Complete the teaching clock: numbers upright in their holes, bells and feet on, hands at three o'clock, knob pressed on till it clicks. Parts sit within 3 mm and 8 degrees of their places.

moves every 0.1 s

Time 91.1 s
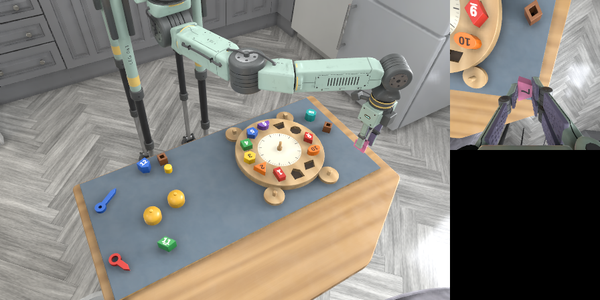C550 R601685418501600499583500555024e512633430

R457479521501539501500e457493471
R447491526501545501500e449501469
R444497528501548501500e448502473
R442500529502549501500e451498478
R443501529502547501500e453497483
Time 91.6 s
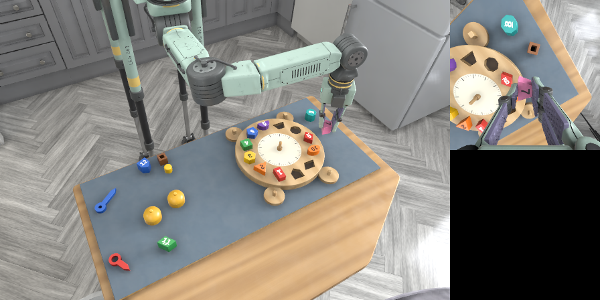C550 R573681432501600499597499477024e487631416

R443501529502548501500
R444501529502548501500
R449504526502544501500
R456508522501539501500
R468515516501530501500
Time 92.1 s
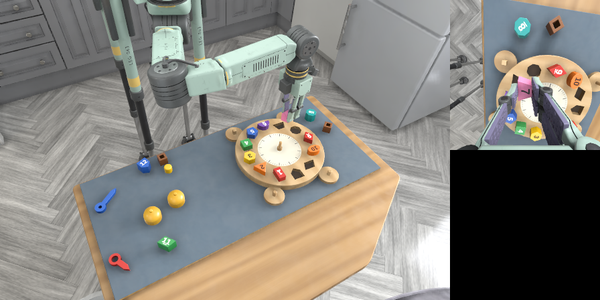C550 R547683445501600499552498415024e464628411

R480520510501521501500
R491520505501512501500
R497515502
R500509500
hold
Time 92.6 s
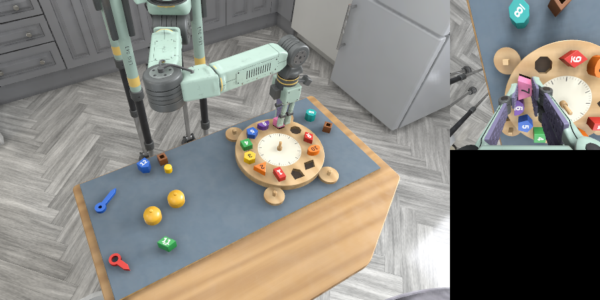C550 R543691447500600500540500408024e460631410

hold
R500500500
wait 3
R501501500
R502502501
R501502501
R500503500
R500505500
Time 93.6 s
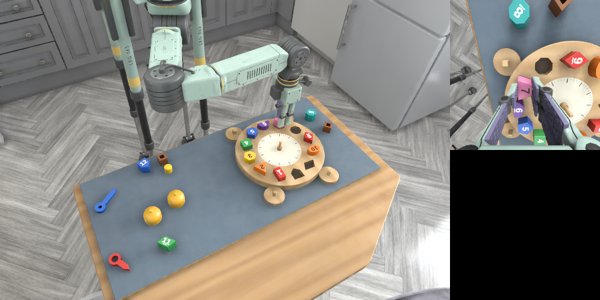C550 R544692447500600500540500408024e461632410

R500506500
R500506500
R500505500
R500504500
hold
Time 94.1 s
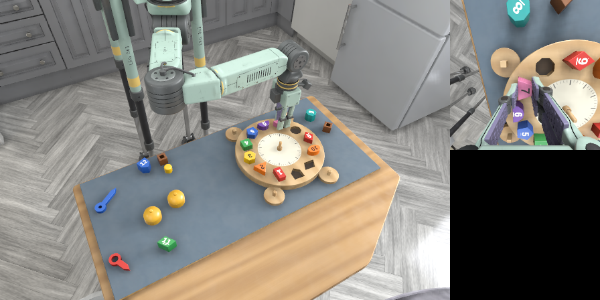C550 R544695447500600500540500408024e461633410

R500501500
hold
hold
R500501500500500500524
hold
hold
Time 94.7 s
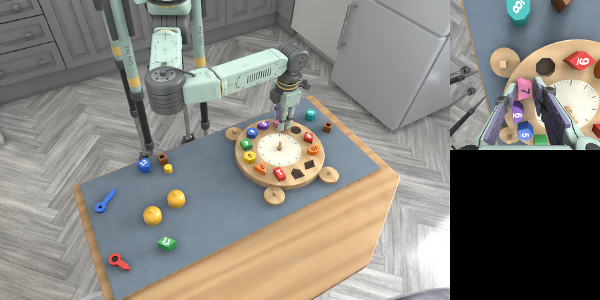C550 R544695447500600500540500408036e461633410

hold
hold
hold
R500495500
R500486500500501500500
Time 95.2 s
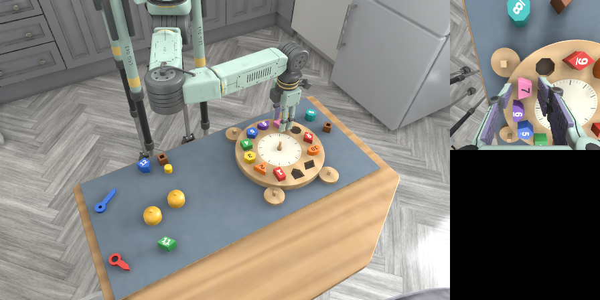C550 R544694447500600500540500408048e461633410

R509479505500509500500
R525477513500521500500
R541482522500529500500e548490509
R551490528500534500500e559493514
R550500528500533500500e554493516
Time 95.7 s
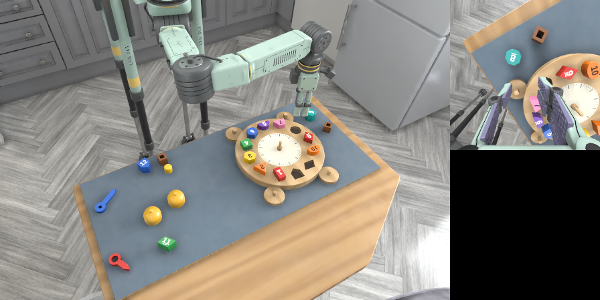C550 R559685455500600500502500400048e478627414

R542505522500528500500e544496516
R530509516500521499500
R515512508500512499500
R505510502500505499500
R501505500
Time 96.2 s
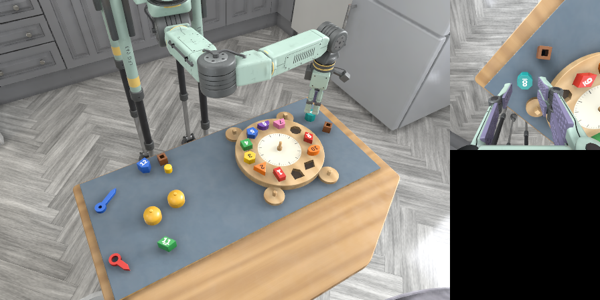C550 R572690462500600500470500405048e493627419

hold
R500500500
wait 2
R500506500
R501513500
R501517500
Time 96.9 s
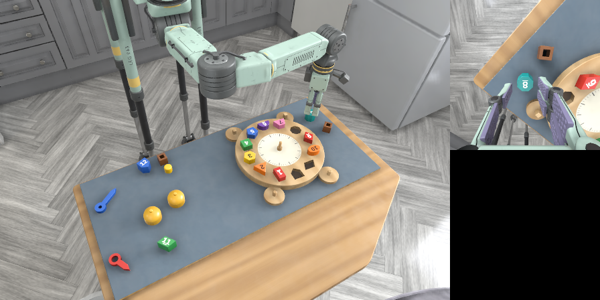C550 R572691463500600500470500404048e493629419

R500517500
R499514500
R500510500
hold
hold
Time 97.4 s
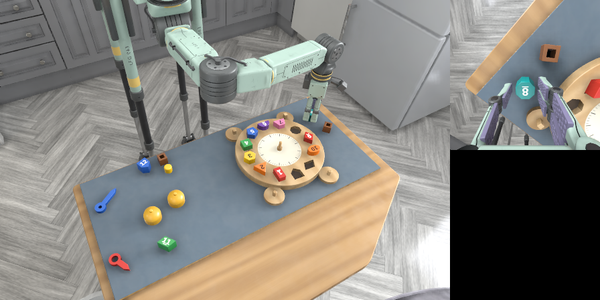C550 R572699463500600500470500404048e493632418

R500500500
hold
R500500500500499500475
hold
R500500500500500500500
hold
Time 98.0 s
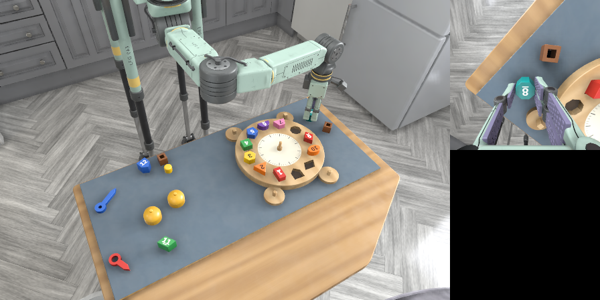C550 R572699463500600500471500404035e493632418

hold
hold
hold
hold
R500499500
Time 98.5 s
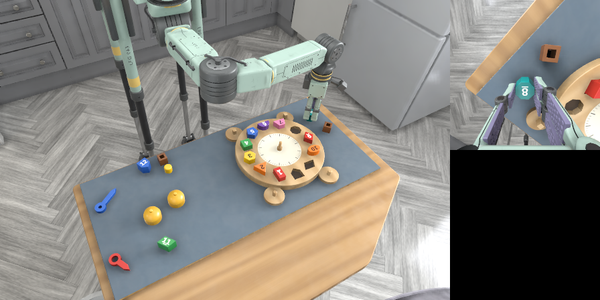C550 R572699463500600500471500404033e493632418

R500491500
R500482500500499500500
R499472499500493500500
R499468498500484500500
R496472495500471500500
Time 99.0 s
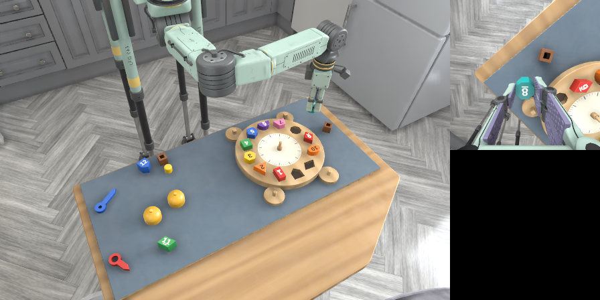C550 R572687462501600500487500401033e492627419

R493480491500459500500
R489487486500453500500
R487492483500452501500
R486496483500453501500
R486498483500452500500
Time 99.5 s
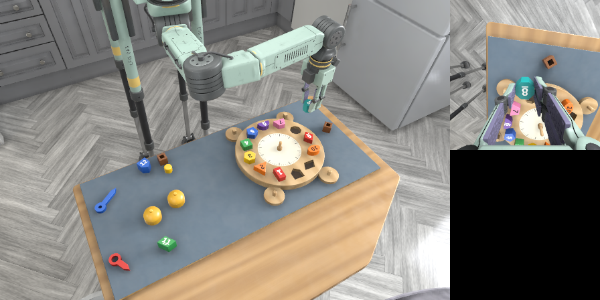C550 R565681454500600500565500424033e485627416

R485500482500451500500e482513492
R485501482500452500500
R486503482500452500500
R487505483499453500500
R488508485499456500500
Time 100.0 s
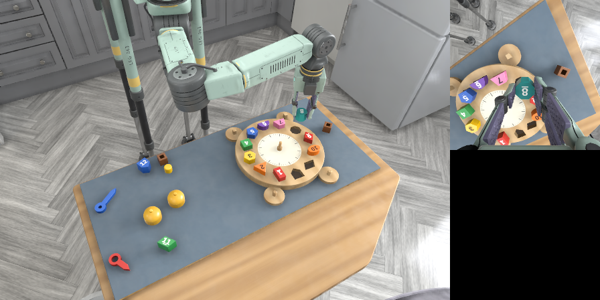C550 R558683445500600500600500501033e475633412

R491510488500462500500
R495513493500471500500
R498515497500479500500
R499515499499488500500
R499513500
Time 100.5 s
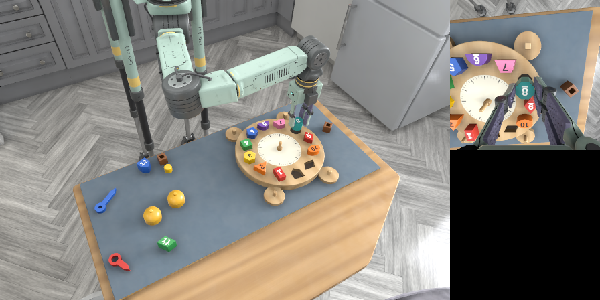C550 R556690442500600499592500540033e471637411

R500508501500500500500
R500503500
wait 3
R500500500
R500501499
R500502499
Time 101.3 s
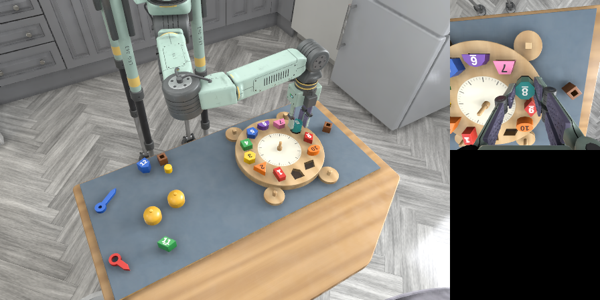C550 R556691442500600500592500539033e471638411

R500502500
R500502500
R500502500
R500503500
R500505500
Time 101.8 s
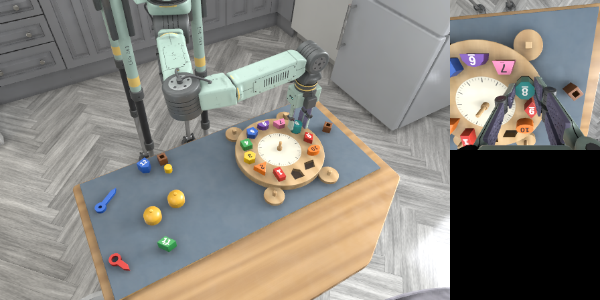C550 R556692442500600500592500539033e471639411

R500506500
R500506500
R500506500
R500504500
R500502500
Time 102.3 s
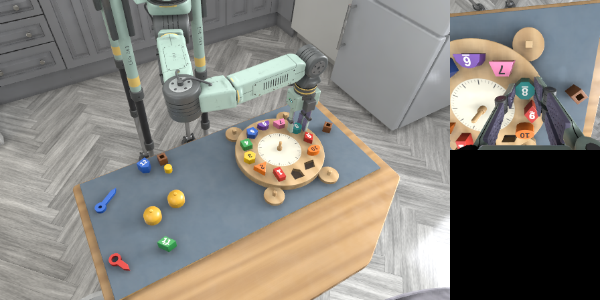C550 R556696442500600500592500539033e471640411

R500501500
hold
hold
R500500500500500500510
hold
hold
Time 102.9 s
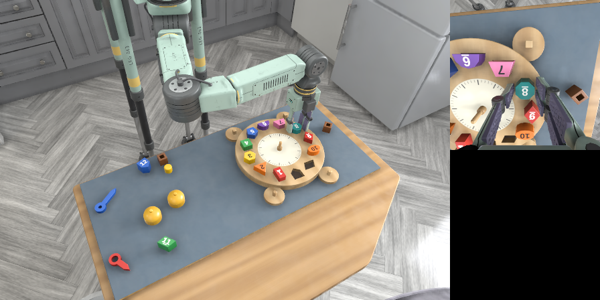C550 R556696442500600500592500539043e471640411

hold
R500499500
R500492500
R498484498500501500500
R489477489500505500500
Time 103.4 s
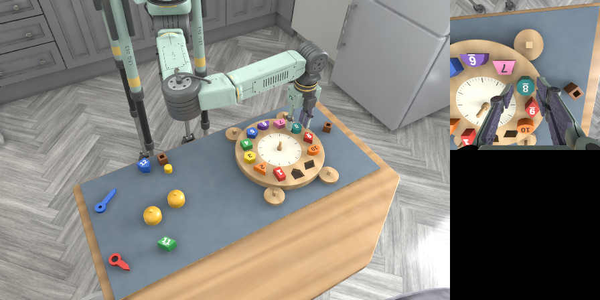C550 R555691442500600500592500538043e471639411

R478477477500510500500
R466483464500514500500e459497496
R459492456500515500500
R454498452501517501500
R454500453501517501500
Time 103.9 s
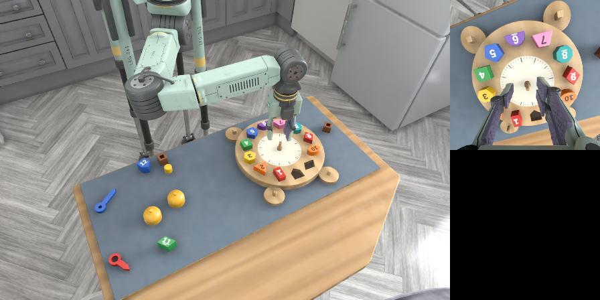C550 R536685421500600500599500513043e449637410

R453500451500517501500
R454500451499517500500
R454500453500517500500
R453500452500517501500
R454500452500516501500
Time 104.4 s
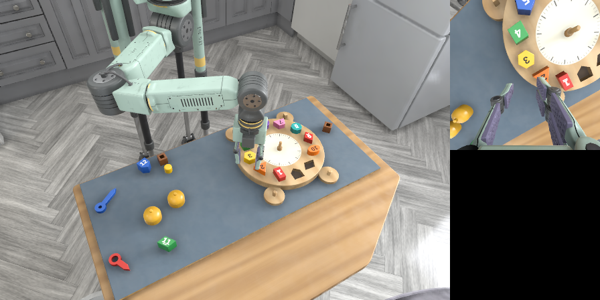C550 R511685396500600501598500482043e425638415

R454500451499516501500e472502511
R455500452499517500500
R454500451499517500500
R454500452500517500500
R454500452500517501500
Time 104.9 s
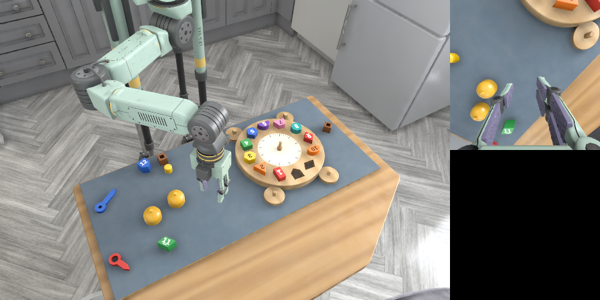C550 R487685370501600501588500453043e413638420

R455500453499516501500
R455501454499516501500
R458502456499515500500
R463502460499514500500
R470504467499511501500
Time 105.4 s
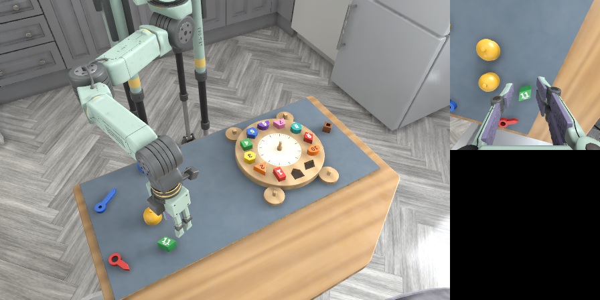C550 R466686350501600501574500432043e412637421

R477507475499509501500
R488510485499505501500
R496510494499503500500
R500506499
hold
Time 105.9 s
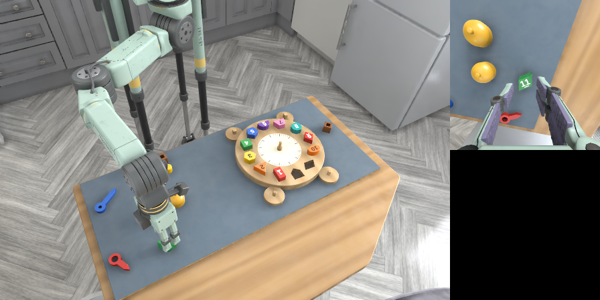C550 R460690343500600500567500426043e413638420

hold
hold
hold
R501506500
R501513500
R500518500
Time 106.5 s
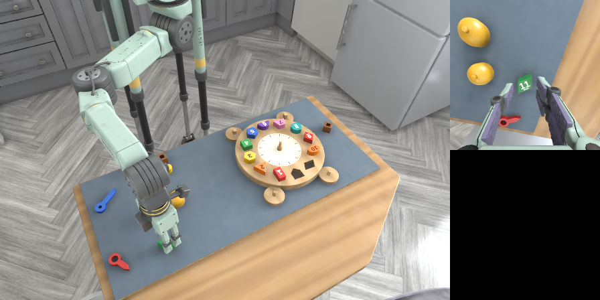C550 R460693343500600500567500426043e413640420

R500517500
R500514500
R500510500
R500505500
hold
